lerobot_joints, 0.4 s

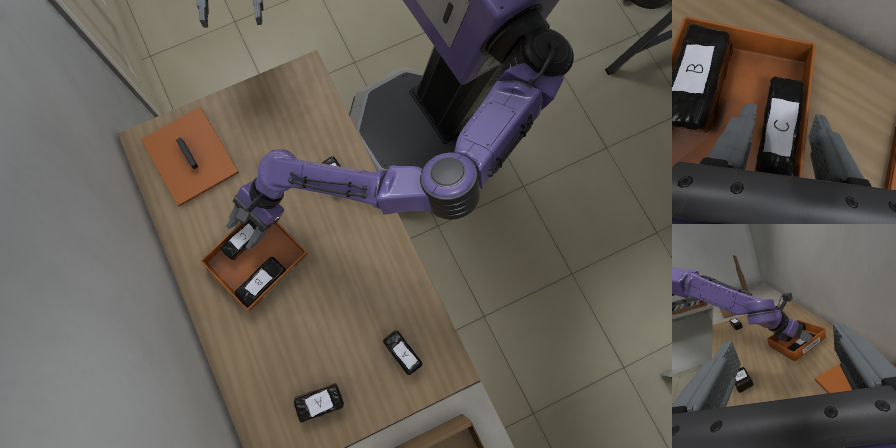R joints 140 78 35 125 21 -25 82, 498 -144 292, 45 89 -9, 89 -45 2, 94. L joints 97 28 62 80 37 65 69, 700 182 63, 65 17 -74, 25 -97 0, 54. Torso joints 708. Base. Camera 614 440 1118, -10 -16 -98, -86 51 0
{"right_j1.pos": 139.8, "right_j2.pos": 78.1, "right_j3.pos": 35.2, "right_j4.pos": 124.8, "right_j5.pos": 21.2, "right_j6.pos": -25.1, "right_j7.pos": 82.0, "right_grip.pos": 100, "left_j1.pos": 97.0, "left_j2.pos": 28.2, "left_j3.pos": 62.3, "left_j4.pos": 80.4, "left_j5.pos": 36.7, "left_j6.pos": 65.0, "left_j7.pos": 68.5, "left_grip.pos": 58, "t1.pos": 707.7, "forward.pos": 0.0, "left.pos": 0.0, "turn_left.pos": 0.0}

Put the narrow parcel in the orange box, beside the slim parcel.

{"right_j1.pos": 139.9, "right_j2.pos": 78.1, "right_j3.pos": 35.2, "right_j4.pos": 124.8, "right_j5.pos": 21.1, "right_j6.pos": -25.1, "right_j7.pos": 82.0, "right_grip.pos": 100, "left_j1.pos": 98.2, "left_j2.pos": 29.0, "left_j3.pos": 62.4, "left_j4.pos": 81.7, "left_j5.pos": 37.2, "left_j6.pos": 65.8, "left_j7.pos": 67.8, "left_grip.pos": 58, "t1.pos": 707.7, "forward.pos": 0.0, "left.pos": 0.0, "turn_left.pos": 0.0}
